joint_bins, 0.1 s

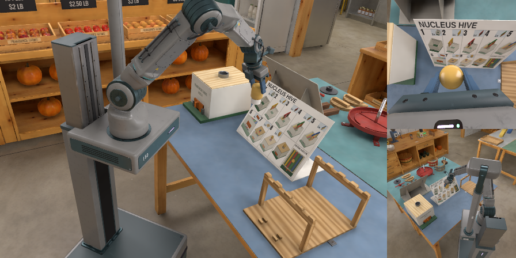R joints -6 37 56 105 -48 37 27, 435 432 1074, 20 33 -92, 85 -52 0, 52. Torso joints 599. Base. Camera 671 -856 1668, -32 78 -54, 91 41 5

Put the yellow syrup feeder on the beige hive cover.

115 128 124 124 126 130 137 98 128 128 128 128
